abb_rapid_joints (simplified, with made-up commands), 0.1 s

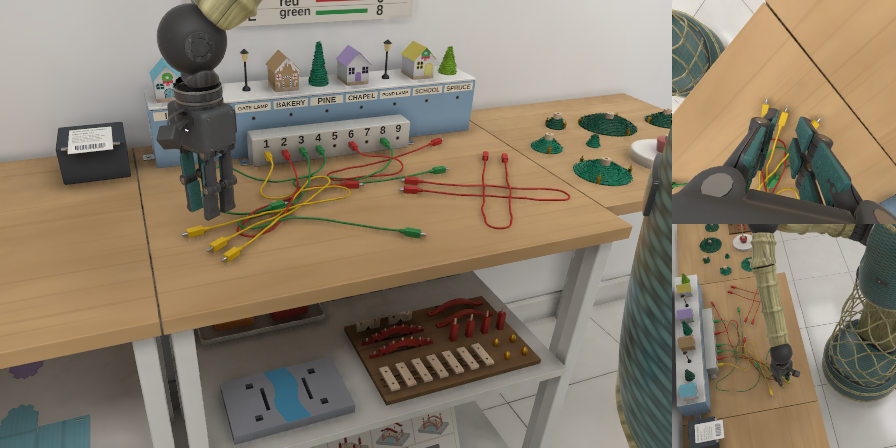R joints 121 20 31 102 -60 -44 -26, 744 -133 890, 0 -1 -100, 98 -20 0, 26. Torso joints 679. Camera 226 452 1299, 40 -76 -51, -88 -48 2
MoveAbsJ [121.2,20.1,31.2,101.7,-60.2,-44.3,-25.6], v10, fine, tool0;
g_MoveTo 26.0;
Set_torso [678.9];

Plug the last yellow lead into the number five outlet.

MoveAbsJ [119.5,20.3,29.2,101.6,-61.6,-41.7,-25.2], v200, fine, tool0;
